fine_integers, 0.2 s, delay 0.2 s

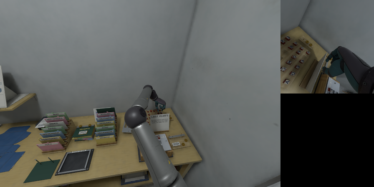R 641 -75 213, -18 -3 -98, 6 -100 2, 9, tips 15 29 124, 15 65 125, 7 43 74, -10 40 66, -22 39 60. Base. Camera 32 148 785, 84 -6 -54, -7 -100 0
64125,-7465,21339,31058,982,-2829,940,1491,2936,12416,1502,6458,12505,657,4295,7392,-966,4050,6612,-2152,3939,5987,0,0,0

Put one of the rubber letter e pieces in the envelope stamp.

71877,-7764,14498,31113,1292,-2721,969,1505,2933,12419,1462,6421,12493,649,4309,7390,-968,4047,6564,-2137,3940,5999,-17,-1,-1
